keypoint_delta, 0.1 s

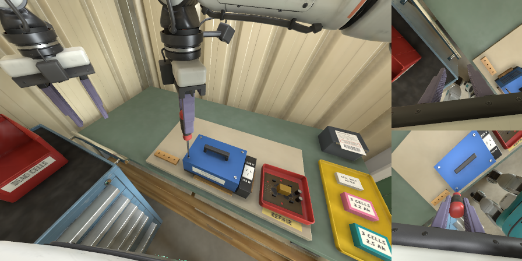R -23 237 262, 0 100 0, 27 0 -96, 29. L -301 240 294, 0 100 0, 82 0 57, 53. Base. Head 8 45. Camera 497, 0 71 71, 100 0 0

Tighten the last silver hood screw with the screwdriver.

R499504499520500473484500527 L500500500 B500500500
